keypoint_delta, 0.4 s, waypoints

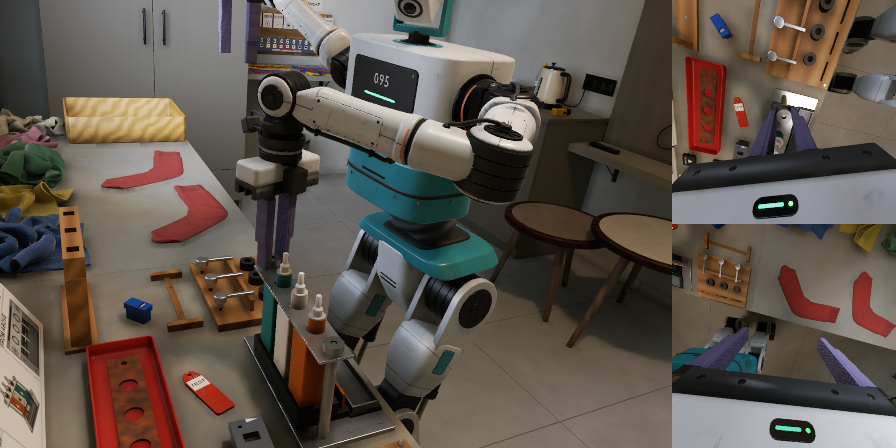R -197 168 1264, 0 100 0, -54 0 84, 128. L -58 415 799, -1 100 0, 67 0 75, 26. Base. Camera 1362, 4 40 92, 99 -10 0

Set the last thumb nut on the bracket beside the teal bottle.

R500500500 L500500501489500465511500531 B500500500
